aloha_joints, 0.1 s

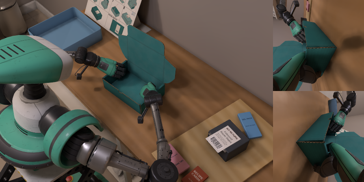R joints 62 64 -62 120 66 -39 -49, 538 -135 29, 63 -3 -78, 3 100 -2, 28, tips 15 33 124, 21 78 125, 4 75 125, -13 72 121, -28 75 109. L joints 55 61 -58 121 55 -37 -43, 539 113 26, 69 2 -73, -4 100 -1, 4, tips 11 -43 122, 21 -62 124, 5 -63 125, -13 -63 122, -28 -63 109. Torso joints 165. Base. Camera -132 -768 1157, 43 49 -76, 70 -72 -6
[0.958, 1.057, -1.006, 2.113, 0.954, -0.648, -0.758, 0.04, 0.011, -0.043, 0.122, 0.021, -0.062, 0.124, 0.005, -0.063, 0.125, -0.013, -0.063, 0.122, -0.028, -0.063, 0.109, 1.076, 1.115, -1.081, 2.087, 1.153, -0.678, -0.851, 0.30, 0.015, 0.033, 0.124, 0.021, 0.078, 0.125, 0.004, 0.075, 0.125, -0.013, 0.072, 0.121, -0.028, 0.075, 0.109, 0.165, 0.000, 0.000, 0.000]

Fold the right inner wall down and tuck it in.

[0.938, 1.063, -1.007, 2.115, 0.913, -0.624, -0.749, 0.00, 0.017, -0.067, 0.110, 0.020, -0.054, 0.121, 0.005, -0.055, 0.122, -0.012, -0.059, 0.121, -0.027, -0.062, 0.109, 1.123, 1.073, -1.085, 2.047, 1.238, -0.786, -0.849, 0.54, 0.015, 0.015, 0.124, 0.021, 0.085, 0.125, 0.004, 0.081, 0.125, -0.013, 0.076, 0.121, -0.028, 0.078, 0.109, 0.164, 0.000, 0.000, 0.000]
